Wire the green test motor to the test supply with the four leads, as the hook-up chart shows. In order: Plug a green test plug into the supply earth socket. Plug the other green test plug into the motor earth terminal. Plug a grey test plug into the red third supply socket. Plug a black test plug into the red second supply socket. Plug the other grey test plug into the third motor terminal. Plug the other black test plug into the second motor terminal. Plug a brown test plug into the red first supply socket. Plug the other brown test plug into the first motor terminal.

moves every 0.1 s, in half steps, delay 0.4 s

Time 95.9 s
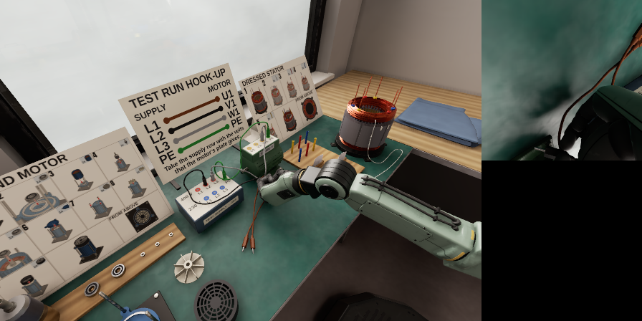C541 R514624375484531594428561467000t523547628i524573630m508553580r486550571e612590282

R502500499497500499500
R509502501484498493500
R515500500471496488500
R523500499466494486500
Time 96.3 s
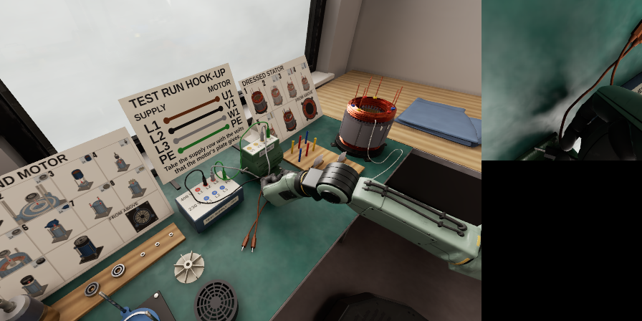C541 R516623374490530595426561472000t523547628i524573630m508553580r486550571e613590282

R530500499463494485500t500502499i500497499
R542500496463494485500t500503499m500501498r500501498
R551502492463494485500i500496498m500501497
R557504487465496484500t501504498i501496498r500501497
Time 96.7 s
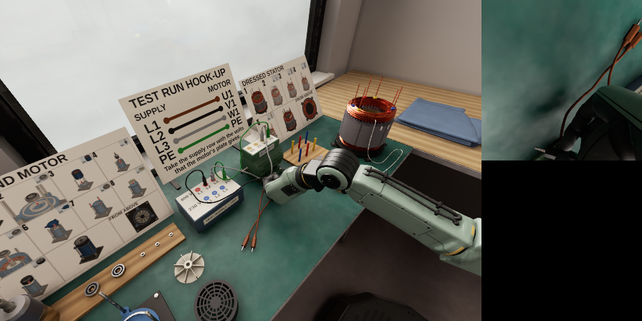C541 R519624374490544589430561462000t523547628i524573630m508553580r486550571e610590283

R559502486465496484500i501495498m500500498
R553502487463496485500m500500498
R539502490466496486500t500505498
R522502495478498489500r500501499
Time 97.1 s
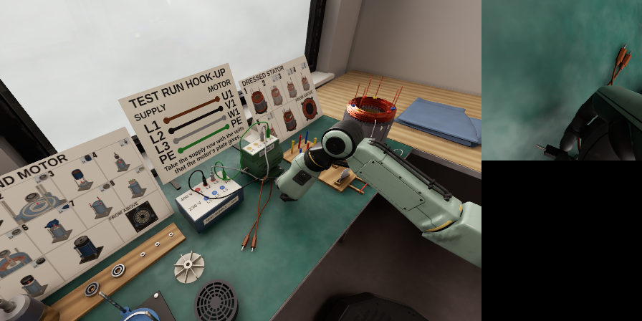C541 R529626371492567574440555443000t522547628i524572630m508554578r486551570e605590288

hold
R501500497
R499498498499500498500t500502499i500497499
Ri500498499m500500502r500499502
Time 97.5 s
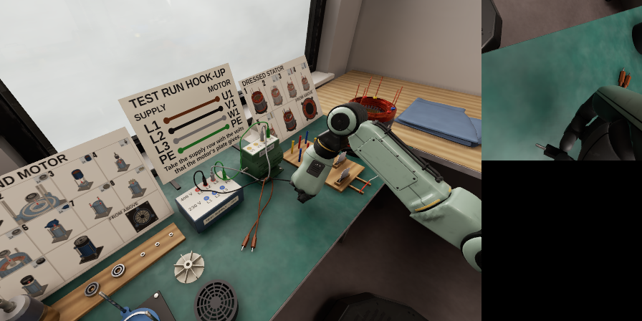C541 R539627368496582557447546429000t523547628i524572630m508554576r486551568e602590294

R499496503501502502500m500499503r500498503
R490474508508508510500m500499504
R480448515514516518500r500499502
R475440517517520521500
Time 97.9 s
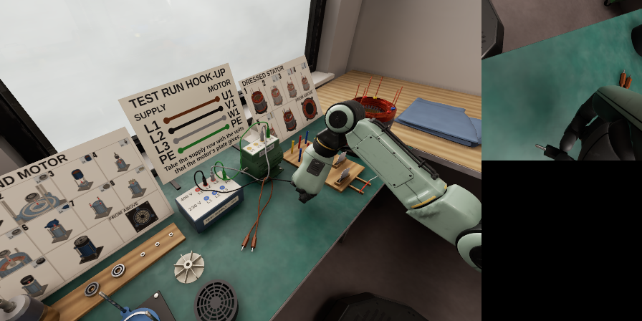C541 R539627368498584554448545427000t522547628i524572631m508554576r486552567e600590296

R471442519518520523500r500500501
R465444521518518523500t501503498i501497498
R462446522518520523500i501496498m500501499r500501499
R461450525518520523500t501504498m500501497r500501498
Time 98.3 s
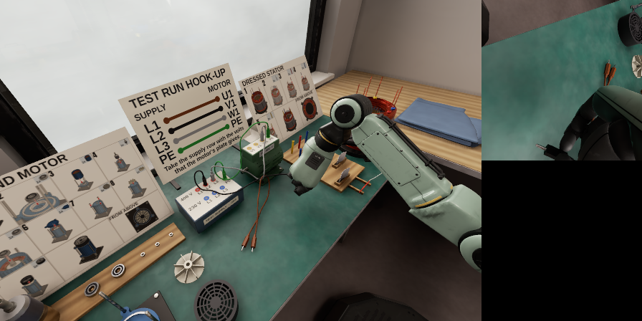C541 R536619370496580560438545436000t522547628i524572631m508553580r486550571e601590295

R459452526518518523500i501495498r500501497
R455454527518520523500t501505498m500500497
R453460528518520523500
R452466531520518522500
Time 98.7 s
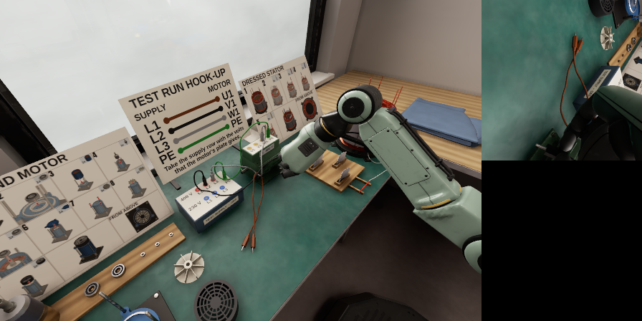C541 R529608375493572569423541450000t523547628i524572631m508553580r486550571e602590293

R451468533521518524500i500494497
R450474536519520525500
R451480540518520523500
R455488542520518522500
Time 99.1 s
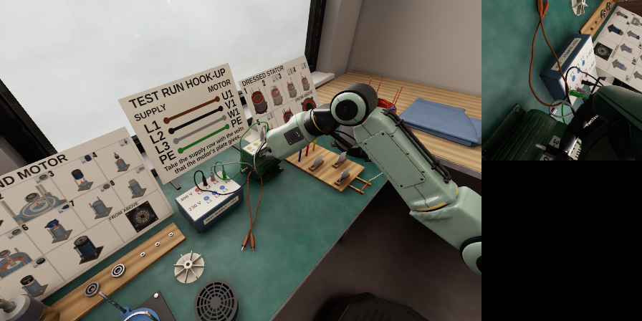C541 R518596382494559580409530470000t523547628i525572631m508554576r486551568e600590294

R461496542520518522500
R472502537518520523500
R479504528517518521500
R489502515512510513500
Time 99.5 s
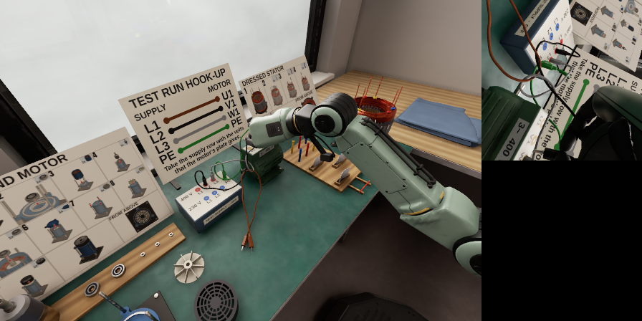C541 R509590390497548587403518487000t523547629i524572631m508554576r486551568e597589295

R497502503
R502502499503500501500t500505498i501495498r500501499
Rt500503499i501497499
Rt500502499m500500502r500499501
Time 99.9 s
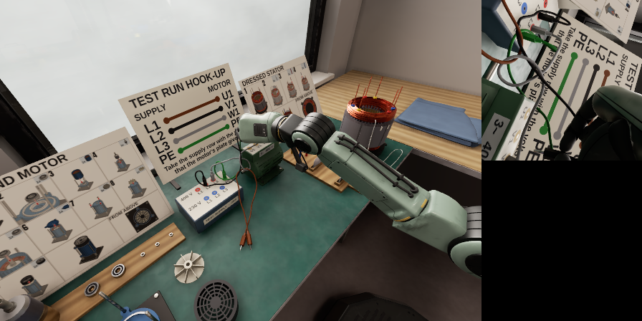C541 R502589399504536593400501504000t523547629i524572631m508554576r486551568e595589296

Rm500500503r500498503
Rm500500503
Rm500500503r500500502
hold
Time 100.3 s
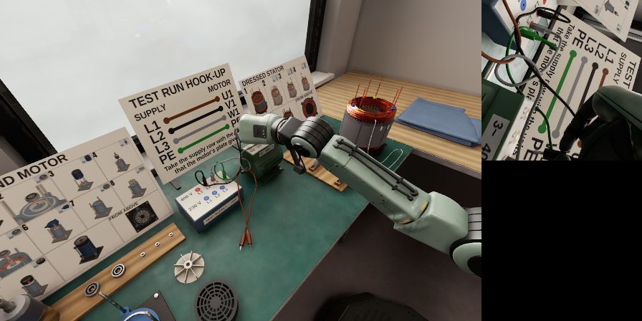C541 R502590399504534594400500504000t522547629i524572631m508554576r486552567e595589295

hold
hold
hold
hold
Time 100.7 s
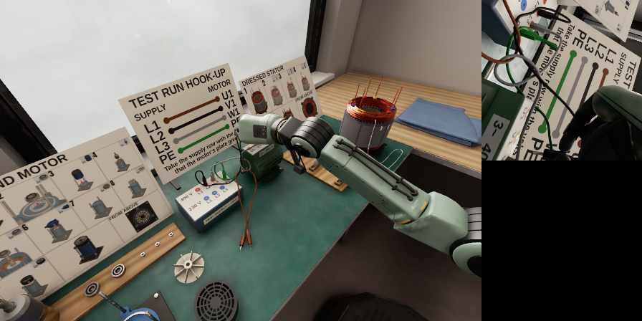C541 R502590399504534594400500504000t522547629i525572631m508553580r486550570e595589295

hold
hold
hold
hold
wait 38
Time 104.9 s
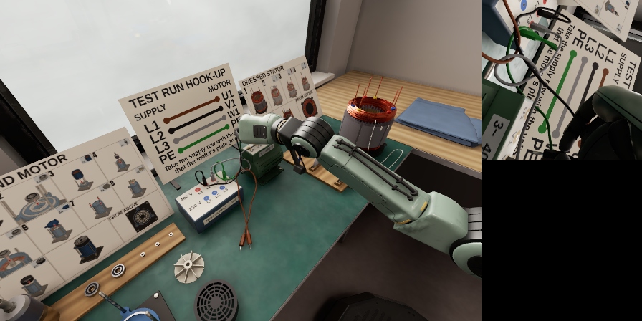C541 R502590399504534594400500504000t522547629i525572631m508553581r486551571e595589295

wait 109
R501506497493500509500
R504512494485500517500
R506516493482500518500
R506516493483500518500
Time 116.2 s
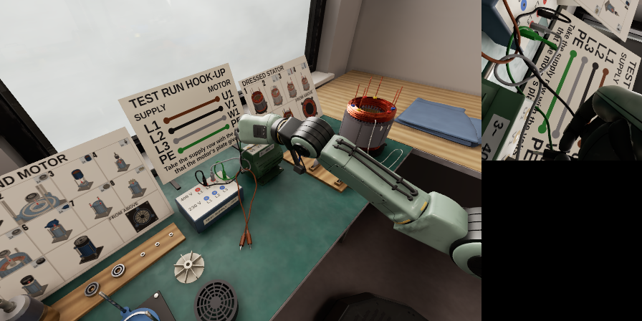C541 R502590399504534594400500504000t522547629i525572631m508553581r486551571e595589295

R505514496488500513500
R503510497492500508500
hold
R500502500
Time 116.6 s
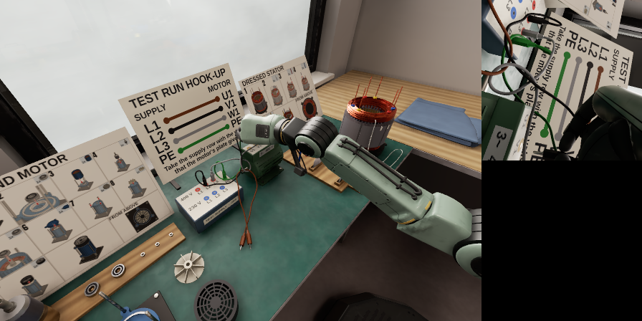C541 R502592398500543590401491505000t522547629i525572631m508553581r486551571e597589294

hold
hold
hold
hold
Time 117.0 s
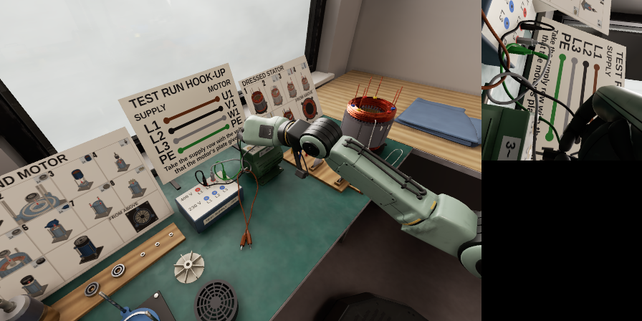C541 R503595397497549587401484506000t522547629i525572631m508553581r486551571e598590294

hold
hold
hold
hold
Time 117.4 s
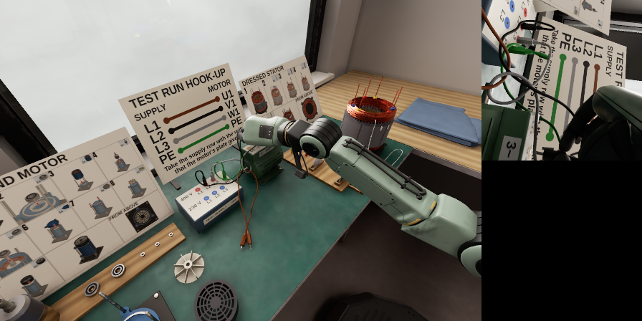C541 R503595397497549587401484506000t522547629i525572631m508553581r486551571e598590294

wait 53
R500502500
R500506500
R500510500
R500512500
hold
hold
hold
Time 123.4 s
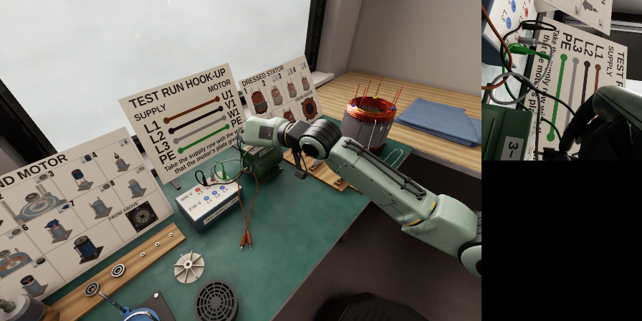C541 R503596397497549587401484506000t522547629i525572631m508553581r486551571e598590294

hold
R500510500498504496500t501505497i500495497r500499501
R499516498500508494500t502509496i501492496m500500499
R497518499499518492500t502510495i502490495m500500498r500500499
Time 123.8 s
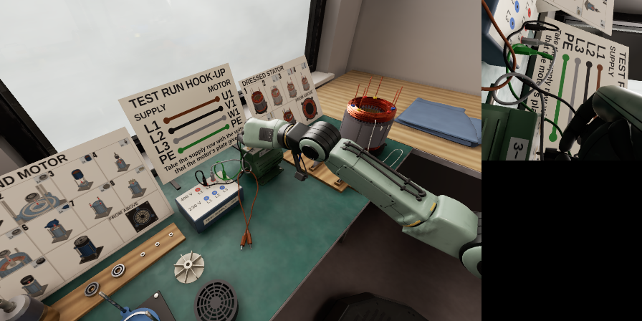C541 R503597397497549587401484506000t522547629i525572631m508553581r486551571e598590293

R497520499498528490500t502513493i502488494m500500497r500501497
R497520499499534492500t503515492i502486493m500500497
R496516500498536494500t504517490i503484491r500501498
R496516502498536496500t505519488i504482489
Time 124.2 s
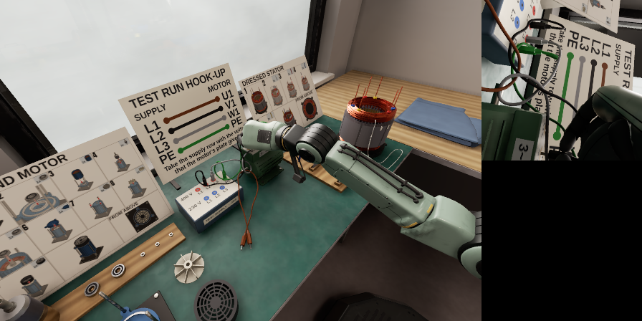C541 R503599397503549587401487510000t521547629i524572631m508553580r486550571e598589294

R498514501499534498500t506521487i504480488m500501499r500501499
R498506501499522498500t507522486i505479487
R499498503
R501498502
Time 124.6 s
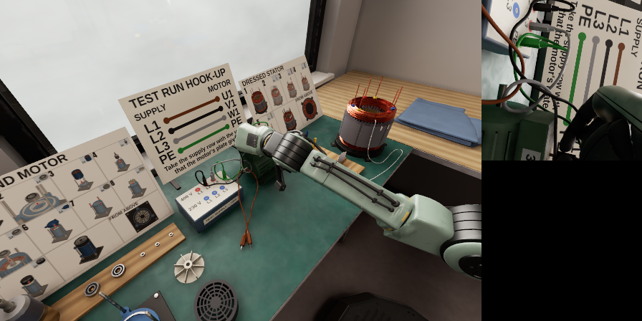C541 R503601396527549583407492535000t519547629i524572631m508554577r486551568e590588296

Rt506521487i504480488
Rt505517490i503484491m500500498r500501499
Rt504512493i502488494r500501498
Rt504511494i502489495r500500499
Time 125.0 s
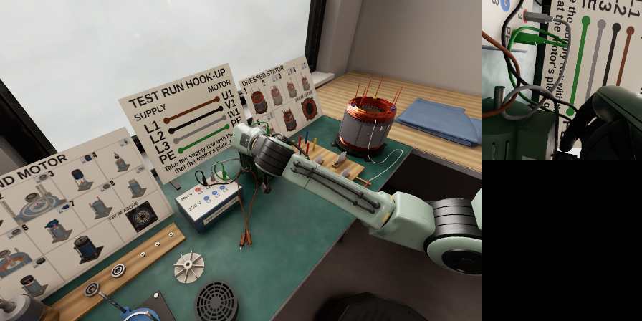C541 R503602396538549579412492547000t519547629i524572631m508554576r486552568e583586298

hold
Rm500500501
Rr500500501
hold
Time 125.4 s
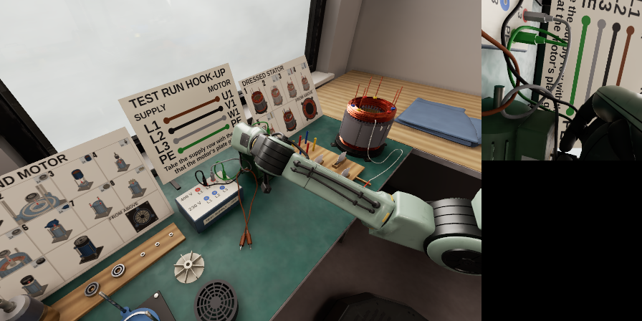C541 R503601397538549579412493547000t519547629i524572631m508555574r486553566e583586298

hold
hold
Rt503509495i501491495m500499502r500499501
Rt503502497i500496497m500499506r500498505
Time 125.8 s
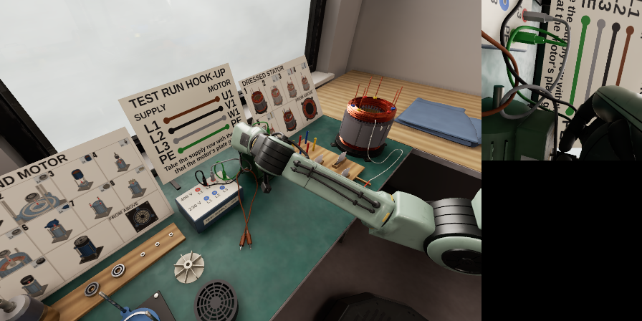C541 R503601397538549579412493547000t520547629i525571631m508554575r486552566e583586298

Rt503494499i500501499m500498512r500496509
Rt502492500i500503500m500500509r500498507
Rt501492500i500504500m500502506r500499507
Rt500496500m500500504r500500505
Rt500499500m499499506
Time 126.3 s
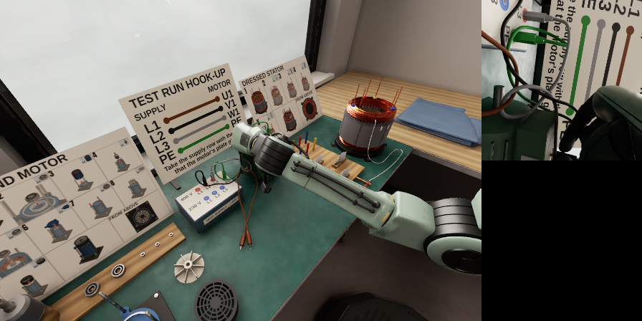C541 R503601397538549579412493547000t520547629i524571631m508554576r486552568e583586298

Ri499501500
R497486503498500494500
R496466510493498488500
R497466514494498490500m500501498
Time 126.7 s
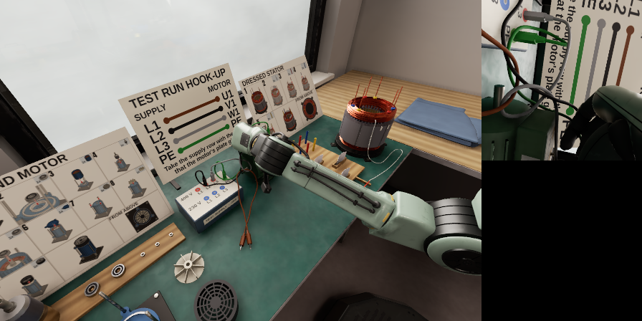C541 R503601397538549579412493547006t523538628i524574630m508553588r486548579e583586298

R502482514t500503499i500497499m501500497r500500499
R505494511t500501500i500499500m500501498r500500499
R502496506500500500500t500501500i500499500
Rt501505498i501495498m500501498r500500498
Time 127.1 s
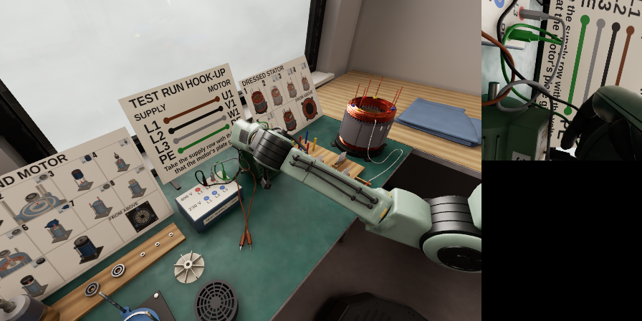C541 R503598397539549578411498546006t522539629i524575630m507552592r486549580e581585300

Rt500499500i500499500m500500501r500500501
Rt500505498i501495498m500500499r500500499
Rt499499502i499501502m500500502r500500501
Rt499503501i500497501r500500501
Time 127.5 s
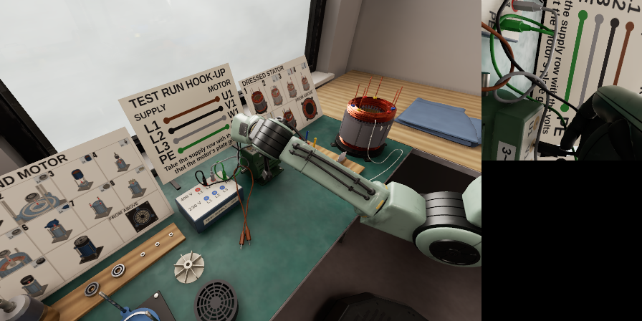C541 R503596400540549577411500546004t522540628i524574630m508552589r486549579e580585301

Rt500502502i500497502
Rt500504500i500495500
Rt500504500i500495500
Rt501506496i501493496m500500499r500500499
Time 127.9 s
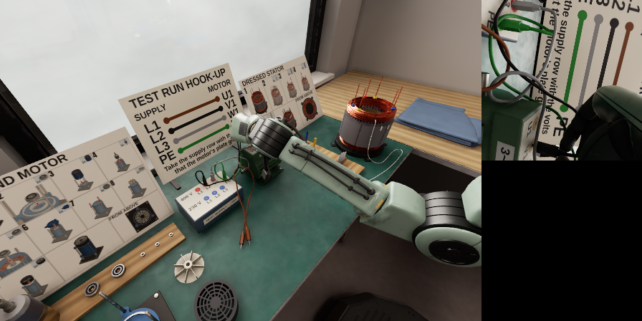C541 R503595400540549577411500546000t523543627i524570629m508552588r486549579e580585301

Rt502515491i503485491m500500497r500500496
Rt504522486i505479485m500500496
Ri504480487m500500496r500500496
R502508499m500500496r500500497
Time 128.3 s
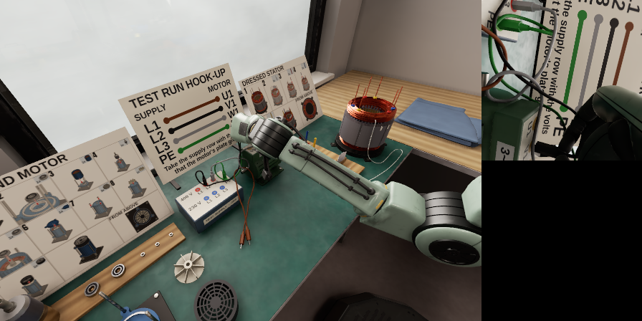C541 R503595400540549577411500546000t522545629i524568631m508552589r486549580e580585301

R503520497m500500496r500500497
R505526496m500500496r500501497
R506530498t504520489r500501497
R503524501t504517491i504483490r500500499
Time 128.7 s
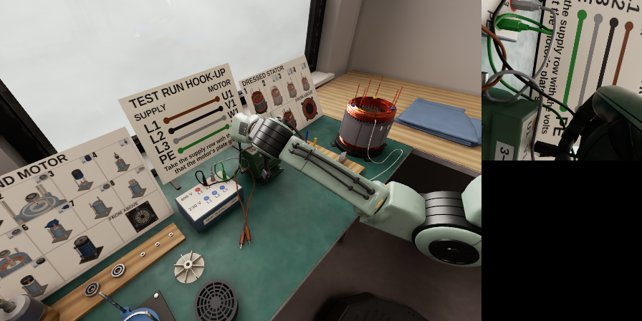C541 R503595400540549577411500546000t523547627i525566630m508552585r486549576e580585301

R501512502t502505497i501494496m500500503r500499503
R499506503t501493501i499506500m500498505r500499507
Rt501490502i499509501m500500508r500500507
R499504498t501489502i499510501m500501507r500500505
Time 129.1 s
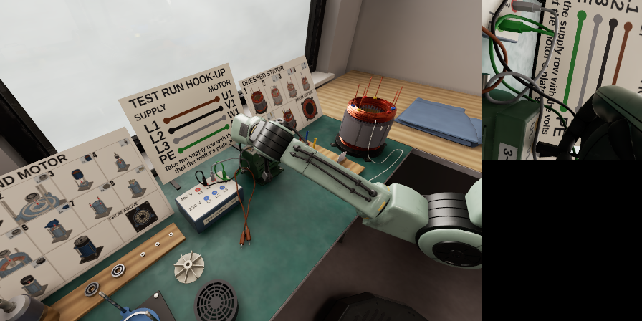C541 R503596399539549578411498546000t521548627i525566630m508552581r486549572e581585301

R498496494i499508501m500502506
Rt500498500
Rt500501500m500501502
hold
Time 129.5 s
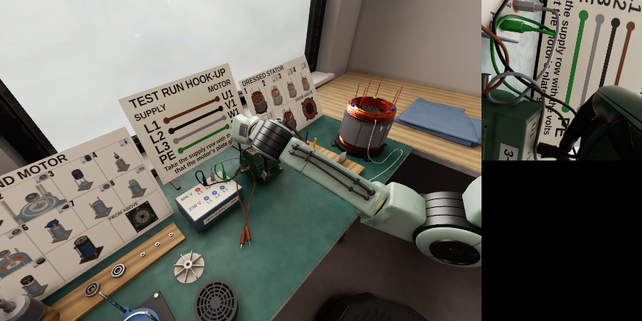C541 R503597400540550577411500546000t522542628i524571630m508551586r486548578e580585301

hold
Ri500499500
Rm500500499
Ri500499500
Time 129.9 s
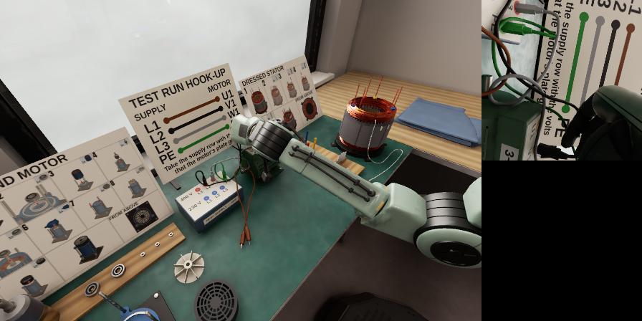C541 R503596399540549577411500546010t522536629i523578631m508553591r486548580e580585301

Ri500499500
Ri500499500m500500499
Ri500499500
Ri500499500
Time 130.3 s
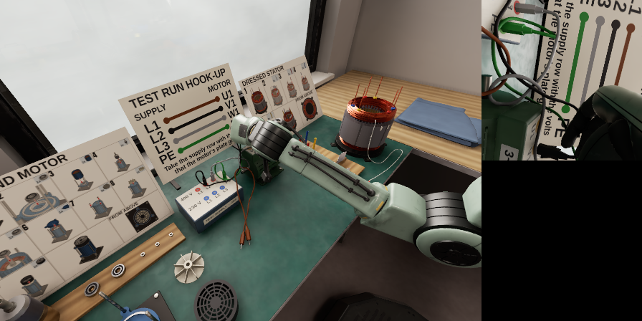C541 R503596399540549577411500546009t522537629i523578631m508553591r486548580e580585301

hold
hold
R501498502t500502500i500497500
R502496506t500501499i500498499
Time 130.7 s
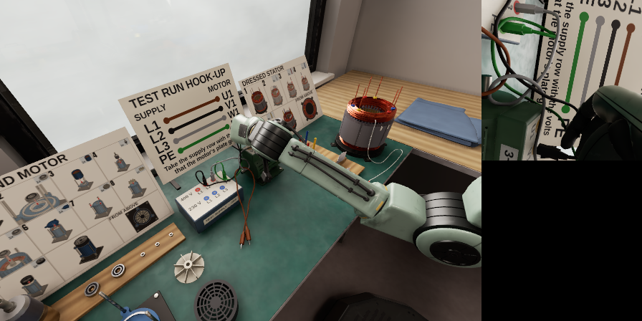C541 R503596399540549577411500546008t522537629i524576631m508553590r486548580e580585301

Rt501508496i502492496m500500497r500500498
R501498502t500501500i500498500m500499500r501500500
Rt500502501i500497501m500500501r500500501
Rt500500502i500498502r500500501
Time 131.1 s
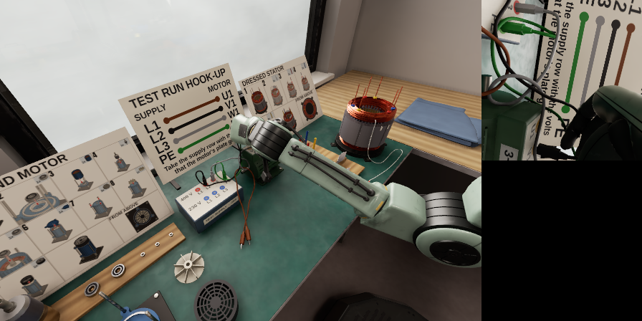C541 R503596399540549577411500546008t522537629i524575631m508553590r486548580e580585301

Rt499503501i500496501
Rt500504500i501496500
Rt500505500i501495500
Rt501503498i501496498
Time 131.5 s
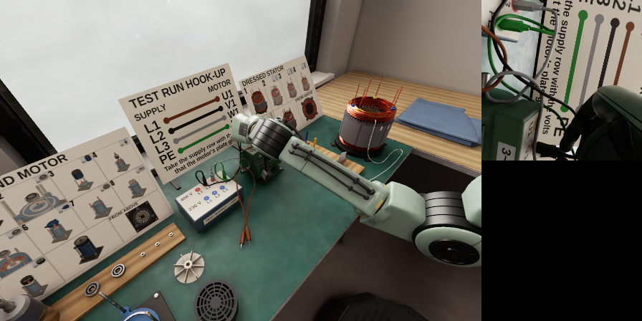C541 R503596400540549577411500546001t523541628i524570630m508552589r487548579e580585301

Rt502511494i502488493m500500497r500500497
Rt503520489i504481488m500499496r500500496
Rt503522487i504480486
R500502500t503521488i504481487m500500496r500500496
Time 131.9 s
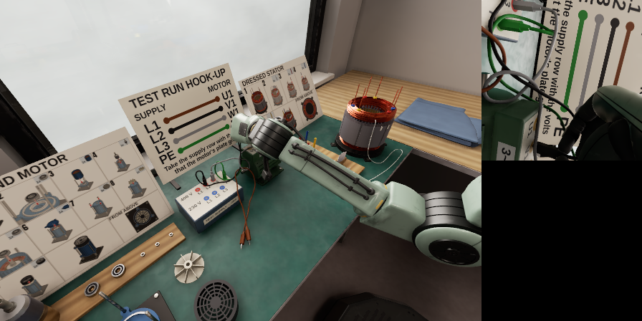C541 R503596400540549577411500546000t522544629i525567631m508553590r487548580e580585301

R502512499m500500496
R503522497m500500496r500500497
R505526496m500500496r500501497
R505528496
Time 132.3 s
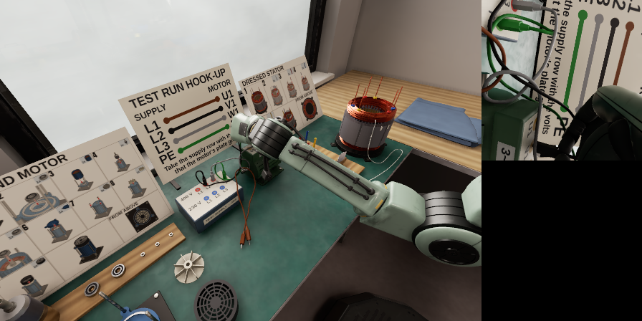C541 R503596400540549577411500546000t523546628i525565630m508552586r487548576e580585301

R506530498i504480487m500500496r500501497
R508522499
R508522499m500501497r500501497
R505520502
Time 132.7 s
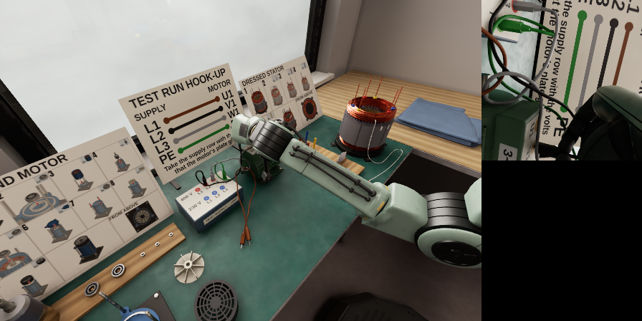C541 R503596399539549578411498546000t522546627i525565630m508552581r487549572e580585301

R501512502t503513493i503487492m500500502r500500501
R498502501t501501499i500500498m500500505r500499506
R496498502t501492501i499509500m500499510r500496509
R498498501t500491502i499511501m500500509r500498508
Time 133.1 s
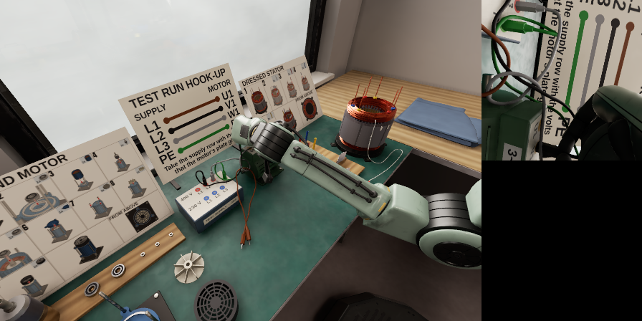C541 R503597399539549578411498546000t522546627i525565630m508553577r487550569e581585301

R498496496t500491501i499510501m500501507r500500506
R498496496t500496501i499507501m500501505
R497498499t500499500m499500505
Rt500501500m500499501
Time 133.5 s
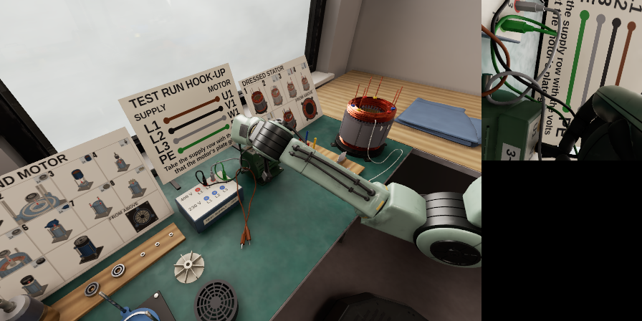C541 R503597400540550577411500546000t522544627i525568629m508553582r487548574e580585301

hold
Rm500500498
R499498498498498501500i500500501
R495492489486492502500m500500499
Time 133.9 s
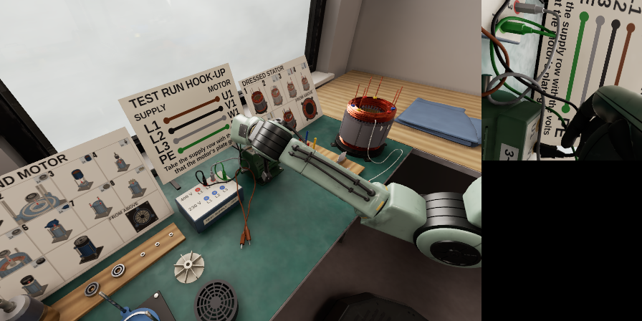C541 R503596399540549577411500546010t522536629i523578630m508553591r487548580e580585301

R490486476474484504500i500499501
R485482463467480505500
R482482451467480505500
R482486440467480505500i500499499
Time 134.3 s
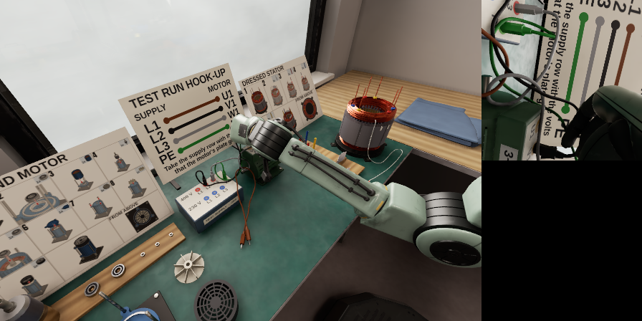C541 R503596399539550577411500545009t522537629i523578631m508553590r487548580e580585301

R485494433466480506500
R487504432466480506500
R490514433466480506500
R490522435466480506500
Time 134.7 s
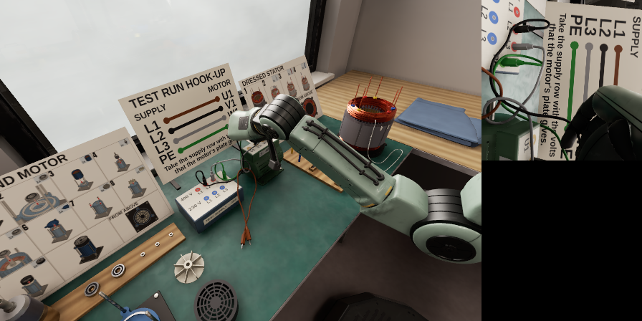C541 R500594392529565571406505534009t522537629i523577632m508552589r487548580e580585303

R493528436466480506500
R494536438465480504500
R493542442465480504500
R493548447466480506500
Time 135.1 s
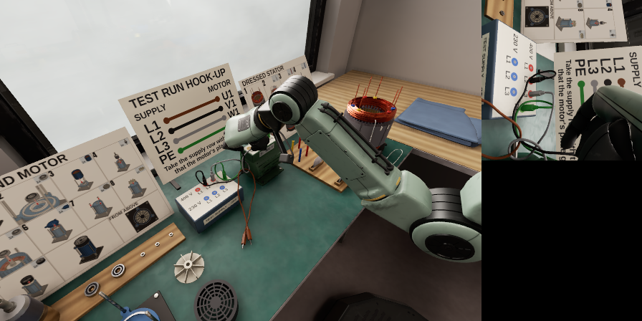C541 R496594377516581556402507517008t522537629i524576631m508552589r487548580e580585303

R494550448466480506500
R494554453466480506500
R493556457466480506500
R494550466466480506500
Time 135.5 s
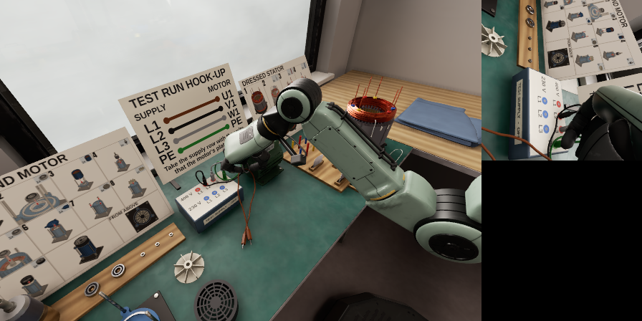C541 R493601362505593536400506499008t522537629i524576631m508552589r487548580e583585303

R496540474470482506500
R498524486480490504500
hold
hold
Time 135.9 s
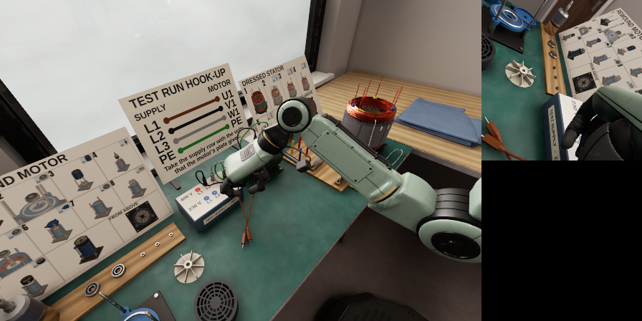C541 R491614349497600508402499481008t522537629i524576631m508552589r487548580e585586304

hold
R500510500e500510500
R500526500e500524500
R500532500e500534500
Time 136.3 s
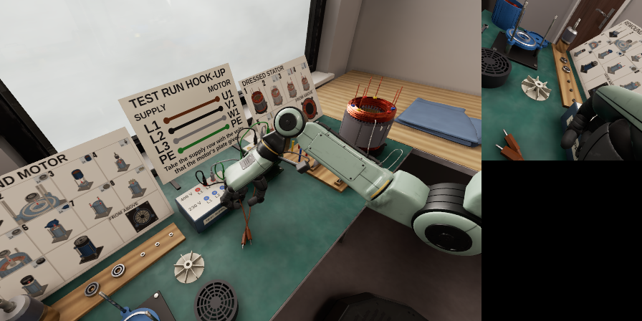C541 R490620345494600493404493474008t522537629i524576631m508552589r487548580e584585306

R500526500e500530500
R500512500
hold
hold
